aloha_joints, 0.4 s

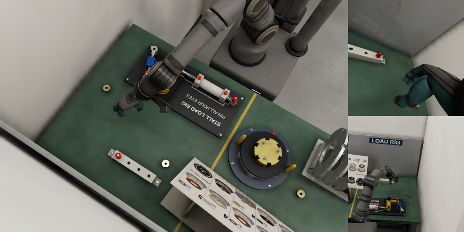R joints 28 22 10 94 -34 35 46, 541 -209 105, -2 -2 -100, 73 -69 0, 40, tips 13 13 105, 18 66 106, 3 66 105. Torso joints 522. Base. Camera 790 63 1066, -30 -14 -94, -53 85 4
[0.481, 0.380, 0.170, 1.634, -0.593, 0.613, 0.807, 0.49, 0.013, 0.013, 0.105, 0.018, 0.066, 0.106, 0.003, 0.066, 0.105, 0.522, 0.000, 0.000, 0.000]

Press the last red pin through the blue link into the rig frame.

[0.455, 0.746, 0.300, 1.121, -0.522, 0.710, 0.505, 0.49, 0.013, 0.013, 0.105, 0.018, 0.066, 0.105, 0.003, 0.066, 0.105, 0.522, 0.000, 0.000, 0.000]
